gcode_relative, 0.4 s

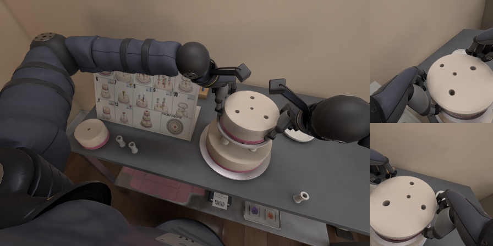R 477 -75 190, 4 24 -97, 98 -19 -1, 44, tips 12 6 124, 13 88 125, 6 43 71, -10 41 63, -22 40 57. L 504 67 191, -5 -27 -96, -98 18 0, 44, tips 12 -6 124, 13 -87 125, 6 -44 71, -10 -40 63, -22 -40 57. Base. Head 25 53. Camera 118 32 579, 55 26 -80, 42 -91 0

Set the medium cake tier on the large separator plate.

T1 G91 G1 X-7.1 Y-39.9 Z29.0 A-0.1 B0.1 C4.3 S47.6
T1 M100 (thumb) -0.1 -3.2 -0.8
T1 M100 (index) 0.1 2.9 -0.6
T1 M100 (middle) 0.0 0.4 1.7
T1 M100 (ring) 0.1 -0.3 2.4
T1 M100 (little) -0.2 -0.2 1.2
T2 G91 G1 X-0.6 Y32.7 Z21.5 A1.7 B-0.1 C-2.5 S46.5
T2 M100 (thumb) 0.0 1.5 -0.4
T2 M100 (index) -0.1 -3.1 -0.3
T2 M100 (middle) 0.0 0.0 1.5
T2 M100 (ring) 0.0 0.1 2.1
T2 M100 (little) -0.3 0.5 2.6
